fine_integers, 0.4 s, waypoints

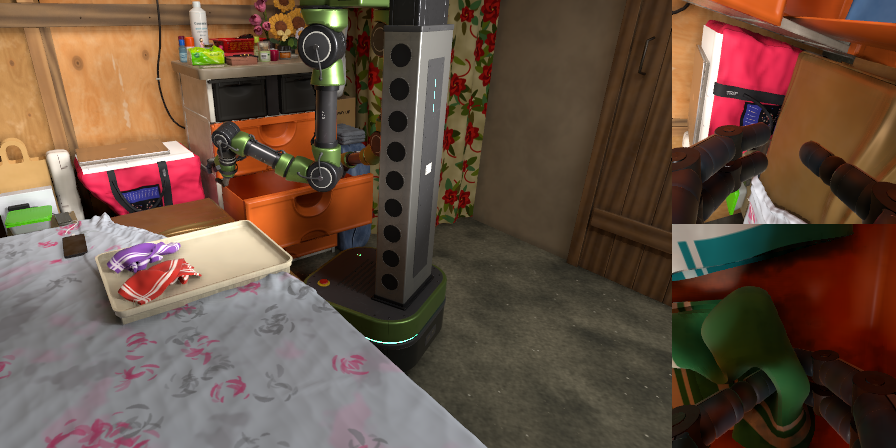R 366 -297 349, -17 -7 -98, -40 -91 13, 4, tips 0 -12 141, 12 9 146, -12 9 147. L 532 267 660, 81 -29 -52, -53 2 -85, 21, tips 0 20 145, 12 -18 147, -12 -18 147. Base. Camera -716 1376 1192, 50 -76 -41, -84 -54 0
36571,-29704,34921,29598,-6353,-2243,364,0,-1157,14130,1152,933,14639,-1151,901,14660,53165,26673,66012,-15180,18181,-11529,2069,0,1957,14528,1151,-1806,14653,-1151,-1839,14651,0,0,0

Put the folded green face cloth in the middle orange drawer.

36405,-30043,35292,29578,-6366,-2255,1640,0,-2662,14532,1152,2546,14641,-1152,2510,14665,53163,26699,66002,-15186,18182,-11530,2041,0,1974,14534,1152,-1794,14658,-1151,-1912,14616,-10,3,-4
